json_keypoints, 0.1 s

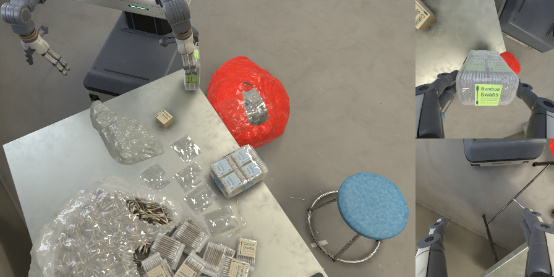R 482 -131 596, 0 0 -100, 0 100 0, 126, tips 0 -75 146, 12 74 147, -12 74 147. L 376 411 682, -18 7 -98, -93 -34 14, 90, tips 0 57 145, 12 -50 147, -12 -50 147. Camera 1152 691 1597, -47 -13 -88, -27 96 0
{"right": {"points": [481.7, -130.9, 715.6, 481.5, -204.1, 595.7, 481.5, -58.0, 595.5], "thumb": [0.0, -74.9, 145.6], "index": [11.5, 73.6, 146.7], "middle": [-11.5, 73.6, 146.7]}, "left": {"points": [396.7, 402.3, 799.8, 324.3, 392.9, 689.8, 426.7, 429.7, 674.3], "thumb": [0.0, 57.4, 144.7], "index": [11.5, -49.7, 146.7], "middle": [-11.5, -49.5, 146.8]}}

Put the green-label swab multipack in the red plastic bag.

{"right": {"points": [481.5, -130.7, 715.7, 481.4, -203.9, 595.8, 481.3, -57.8, 595.6]}, "left": {"points": [376.7, 450.7, 801.9, 309.9, 448.3, 691.6, 398.1, 480.7, 678.3], "thumb": [0.0, 48.5, 145.7], "index": [11.5, -43.7, 146.7], "middle": [-11.5, -38.6, 146.8]}}
